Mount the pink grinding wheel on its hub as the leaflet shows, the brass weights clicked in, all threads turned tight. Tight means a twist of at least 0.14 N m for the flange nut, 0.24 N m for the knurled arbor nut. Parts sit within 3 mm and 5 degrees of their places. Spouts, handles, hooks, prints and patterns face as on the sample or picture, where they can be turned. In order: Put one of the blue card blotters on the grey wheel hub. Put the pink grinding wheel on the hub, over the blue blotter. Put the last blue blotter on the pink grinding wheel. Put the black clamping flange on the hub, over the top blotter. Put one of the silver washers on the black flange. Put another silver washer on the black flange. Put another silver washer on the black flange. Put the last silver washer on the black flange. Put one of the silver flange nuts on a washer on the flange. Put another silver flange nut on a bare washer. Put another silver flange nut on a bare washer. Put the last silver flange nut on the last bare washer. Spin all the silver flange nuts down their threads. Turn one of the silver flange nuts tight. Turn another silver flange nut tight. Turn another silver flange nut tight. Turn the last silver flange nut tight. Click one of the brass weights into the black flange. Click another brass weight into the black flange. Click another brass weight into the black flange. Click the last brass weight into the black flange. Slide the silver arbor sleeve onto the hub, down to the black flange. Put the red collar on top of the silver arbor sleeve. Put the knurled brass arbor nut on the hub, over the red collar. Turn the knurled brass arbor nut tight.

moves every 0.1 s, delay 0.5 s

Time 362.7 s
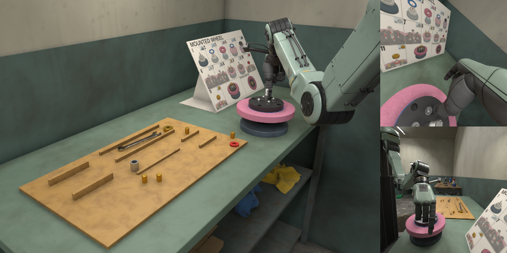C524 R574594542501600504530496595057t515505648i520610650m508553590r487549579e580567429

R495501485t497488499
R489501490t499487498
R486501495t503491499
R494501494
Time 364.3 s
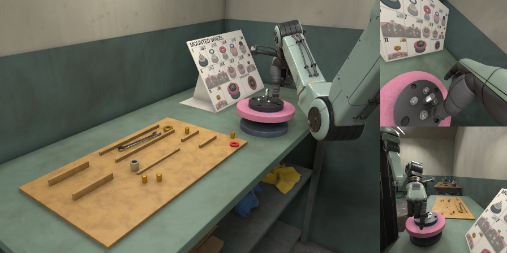C524 R578594532501600504529496596060t519502649i520610650m508553590r487549579e582572421

R495501489t504496500
R490501491t504493499
R486501497t506492499
R485501503t508492499
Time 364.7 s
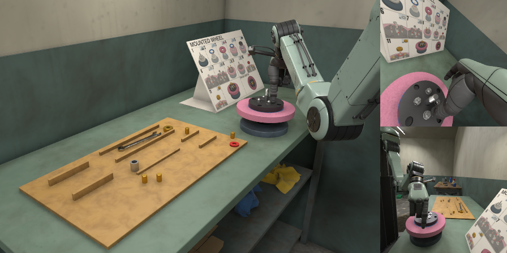C524 R575594532501600504529496596058t518503649i520610650m508553590r487549579e581572421

R490501509t510497500
R496501513t507501501
R494500512t502502501
R489499509t498503501
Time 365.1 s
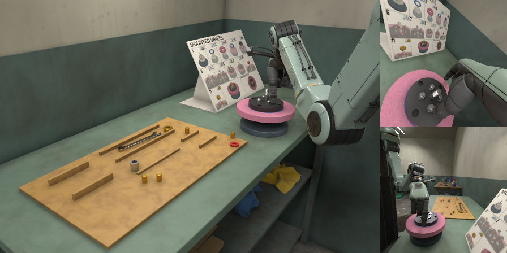C524 R574594528501600504529496596055t514506649i520610650m508553590r487549579e581573419

R486499504t496504500
R486500501
R488500504t501505500
R492501509t502506501
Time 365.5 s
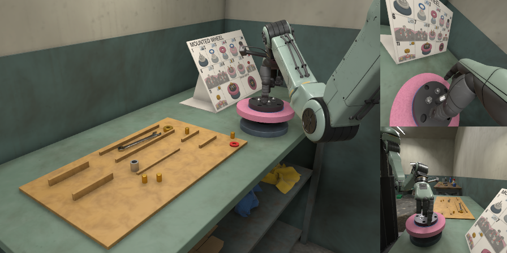C524 R569594531501600504529496596063t523498648i520610650m508553590r487549579e579572421

R498501512
R503500513t501507501
R504500513
R504500512t498503500
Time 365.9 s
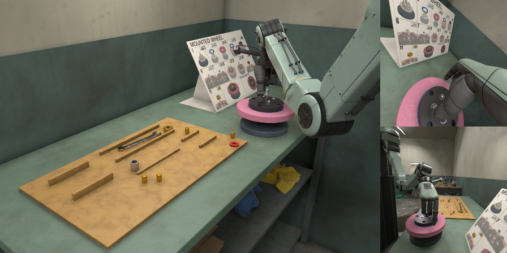C524 R564594533501600504529496596063t518499648i520610650m508553590r487549579e577570424

R511500508t499501500
R517500505t499498500
R513500507
R505500510t499497500
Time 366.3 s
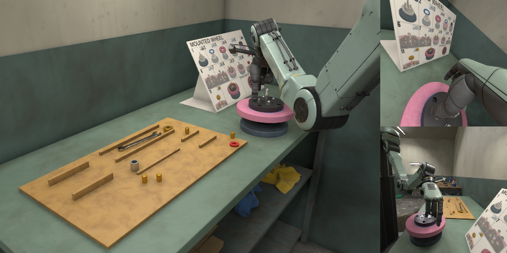C524 R562594538501600504529496596058t522503649i520610650m508553590r487549579e575567427

R505500510
R509500508t497502500
R512500503t496503500
R513500497t494503500
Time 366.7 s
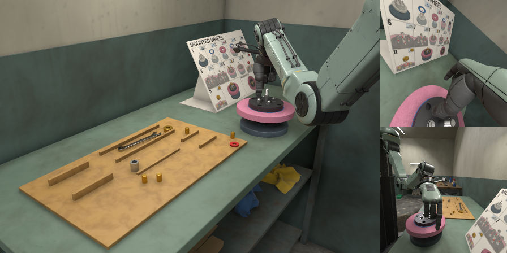C524 R567594542501600504529496596057t520505649i520610650m508553590r487549579e577566430

R512500492t489504500
R510501489t485504499
R513501487t482502499
R519502487t480499499
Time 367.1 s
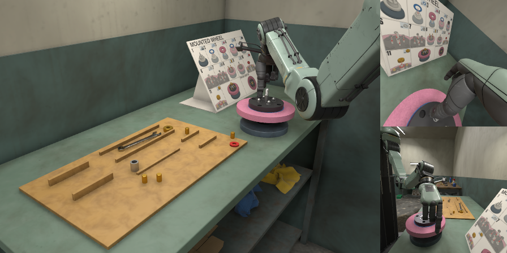C524 R569594546501600504529496596062t524500649i520610650m508553590r487549579e578564433

R523502491t476495499
R525502493t472491499
R524502490t458492498
R522501485t451491498
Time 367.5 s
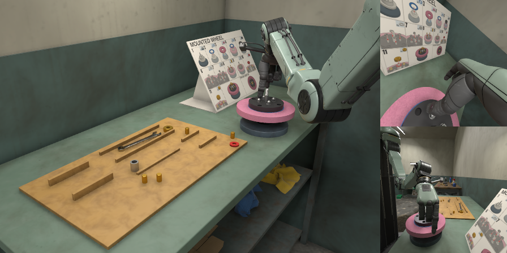C524 R571594545500600504530496595058t533504649i520610650m508553590r487549579e579565431

R518502481t447490497
R514503479t445487497
R510503481t446481496
R507504484t445475495
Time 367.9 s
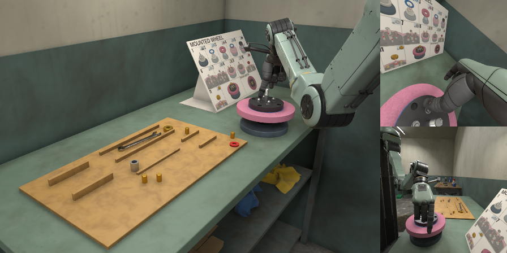C524 R575594542500600505532495595053t547509647i520610650m508553590r487549579e581567429

R510505481t445471494
R515507477t450473491
R517507477t452470490
Rt453467488
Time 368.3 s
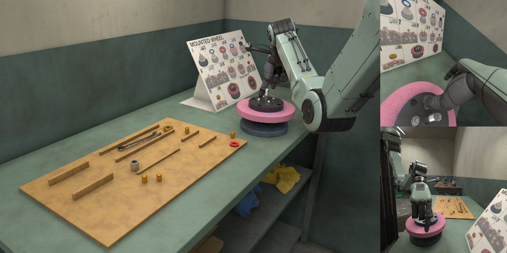C524 R575593539499600506535494594045t549517647i520610650m508553590r487549579e581569426

R511507480t456469488
Rt461472488
Rt467476488
Rt470481490
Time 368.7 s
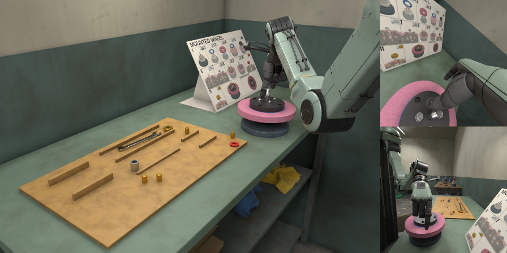C524 R574592538500600505535496593047t540514650i520610650m508553590r487549579e580569426

Rt472482491
R512503490t473482492
Rt474481492
Rt477480493
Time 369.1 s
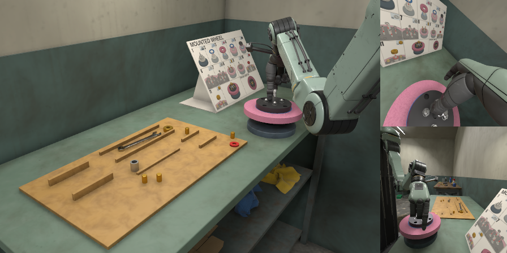C524 R576593535501600503534497594051t525510651i520610650m508553590r487549579e581570424

Rt476481494
Rt478480495
Rt479480495
Rt480480495
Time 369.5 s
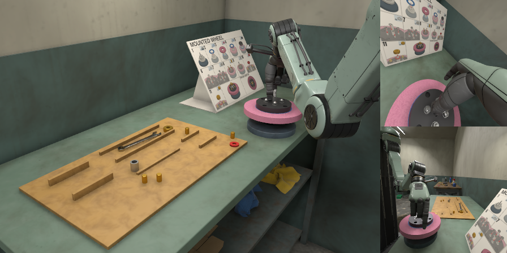C524 R575593535501600505533495594049t525512649i520610650m508553590r487549579e581571423

Rt482480495
Rt483480495
Rt484480496
Rt485480496
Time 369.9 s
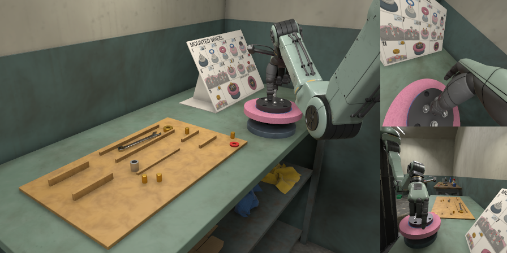C524 R576593534500600505532495595050t528511649i520610650m508553590r487549579e582571422

hold
Rt484480496
hold
hold
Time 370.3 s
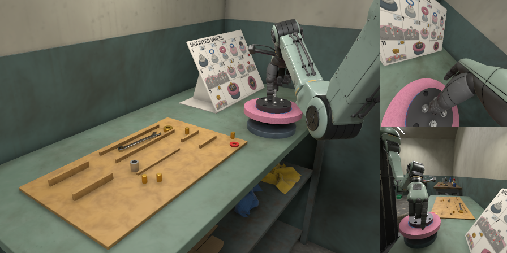C524 R577593534500600505532495595051t530511648i520610650m508553590r487549579e582571422

R502502496
R500502499
R499502501
R498502502
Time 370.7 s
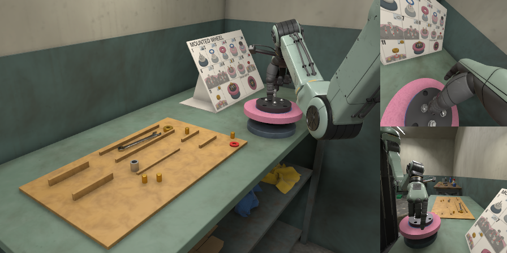C524 R577594534501600505532495595051t532510648i520610650m508553590r487549579e582571422

R497501503
R496501504t488487497
R496501504t490489497
R496501504t494491497
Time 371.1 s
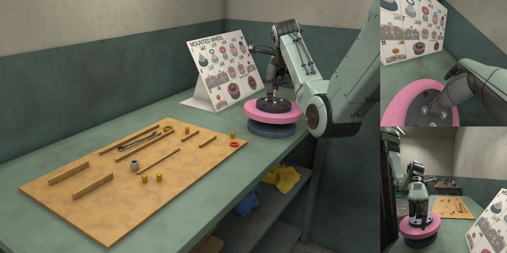C524 R577594535501600505531495595055t529507648i520610650m508553590r487549579e582571423

R498501503t497493498
Rt496495498
Rt498496499
hold
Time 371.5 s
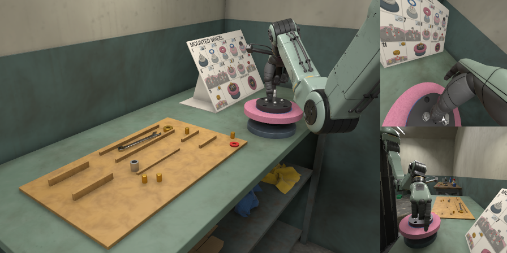C524 R575594538501600504530496595062t522499646i520610650m508553590r487549579e581569426

Rt502496500
Rt496497499
Rt497497499
hold
Rt498498499
R500500499t500497500
